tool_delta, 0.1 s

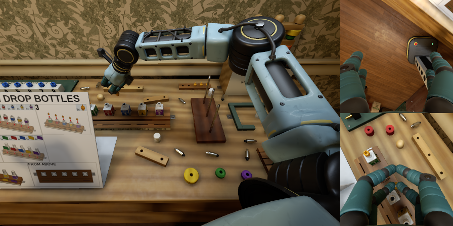R -220 374 479, -49 82 28, 50 0 87, 0, tips 19 -7 131, 19 6 131, -19 7 131, -19 -9 131. L -487 277 -46, 0 100 0, 86 0 51, 112, tips 19 66 131, 19 -66 131, -19 -66 131, -19 66 131. Base. Head -30 48. Camera 519, 0 74 67, 100 0 0

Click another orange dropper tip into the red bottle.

R517452520500501500501t500503499i500497498m500494498r500506498 L500500500500500500500 B500500500
